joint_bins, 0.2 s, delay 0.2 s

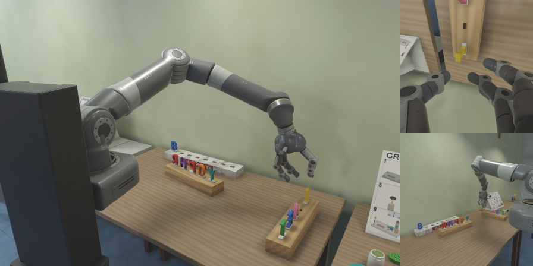R joints 7 67 -61 84 -95 -55 32, 572 -517 169, 17 -30 -94, 22 94 -26, 31, tips 0 -42 176, 30 39 178, 0 12 178, -30 38 178. Torso joints 853. Camera -528 -602 680, 86 39 -32, 41 -91 -2

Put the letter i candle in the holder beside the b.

129 128 128 128 129 129 126 53 128 128 128 128 128 128 128 128 128 128 128 128 128
